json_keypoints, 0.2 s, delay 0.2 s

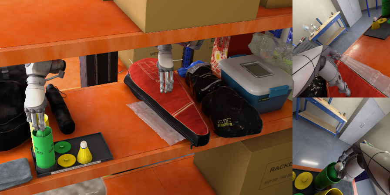R 764 -661 218, 5 -4 -100, 86 -50 7, 17, tips 15 29 134, 26 65 136, 6 59 135, -12 46 60. L 680 -64 187, 0 0 -100, -92 40 0, 104, tips 9 10 133, 25 -112 135, 6 -113 135, -11 -113 131. Base. Camera 1847 -938 1064, -69 47 -55, 53 84 5
{"right": {"points": [757.0, -656.5, 337.5, 747.7, -651.9, 216.6, 779.3, -670.4, 219.0], "thumb": [15.1, 29.3, 134.2], "index": [26.1, 65.1, 135.7], "middle": [6.4, 59.3, 135.5], "ring": [-11.5, 46.2, 60.3]}, "left": {"points": [679.9, -63.5, 306.9, 622.8, -38.8, 187.0, 736.2, -88.4, 186.7], "thumb": [8.8, 10.0, 133.1], "index": [24.9, -112.4, 134.9], "middle": [6.5, -112.6, 135.3], "ring": [-11.4, -113.2, 131.3]}, "base": [0.0, 0.0, 0.000]}

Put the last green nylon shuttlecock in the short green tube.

{"right": {"points": [756.3, -656.3, 321.3, 753.9, -655.4, 200.9, 772.2, -666.1, 202.3], "thumb": [14.1, 38.3, 132.2], "index": [24.6, 57.3, 133.6], "middle": [6.3, 58.0, 135.0], "ring": [-11.6, 46.3, 60.3]}, "left": {"points": [680.0, -63.4, 306.5, 623.0, -38.6, 186.6, 736.3, -88.2, 186.3], "thumb": [8.8, 9.9, 133.1], "ring": [-11.4, -113.3, 131.3]}, "base": [-0.2, 0.0, 0.000]}
